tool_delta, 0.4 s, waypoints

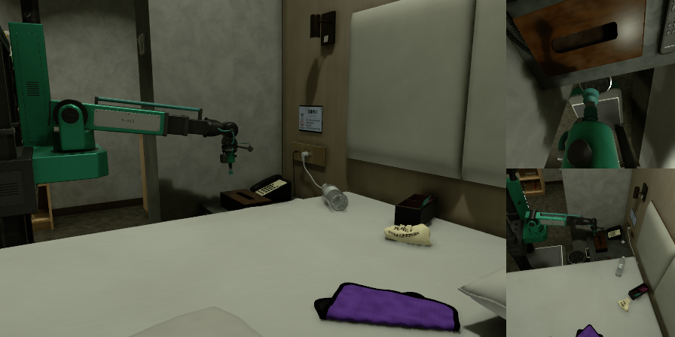R -101 332 1650, 2 100 1, 48 0 -88, 40. Camera 1007, 0 18 98, 100 1 0

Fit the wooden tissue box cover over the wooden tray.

R494500488
